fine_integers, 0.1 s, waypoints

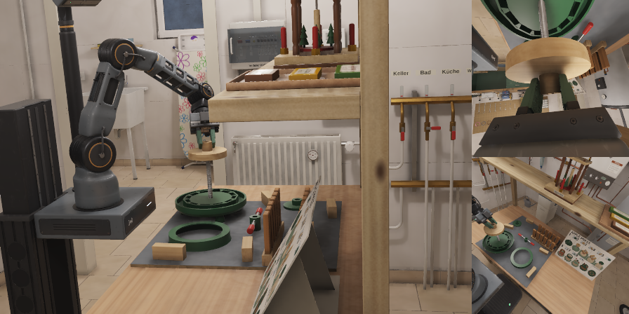R 373 199 253, 21 -60 -77, 94 34 -1, 31. Base. Camera 875 -1728 657, -20 95 -22, 98 19 -6
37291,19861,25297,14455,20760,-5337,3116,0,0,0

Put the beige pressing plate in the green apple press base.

37279,19878,23156,14412,20669,-5392,2120,-17,0,-5
